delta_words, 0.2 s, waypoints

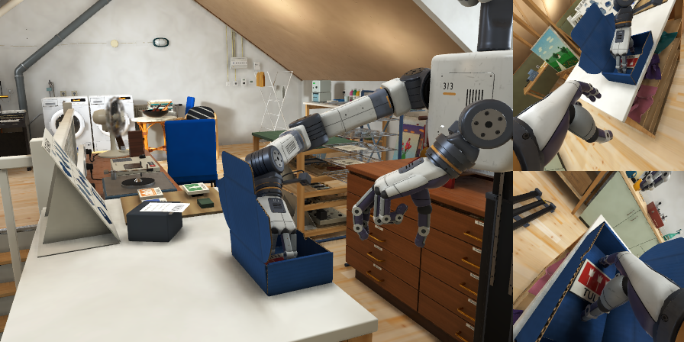R 34 397 886, -16 99 -6, 37 1 -93, 96, tips 15 -13 123, 24 107 124, 7 106 125, -10 40 63, -22 40 57. L 215 262 679, -8 100 3, 95 9 -28, 72, tips 15 -3 125, 24 -90 126, 6 -91 125, -10 -40 66, -22 -39 59. Base. Camera 1264, -1 22 98, 100 3 0

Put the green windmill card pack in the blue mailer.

R up 15 away 2 tipaway 0t500499500i500500500m500500501r500500502l500500501 L right 0 tipnear 1 cw 1 close 1t500500500i500500500m500500500r500500501l500500500
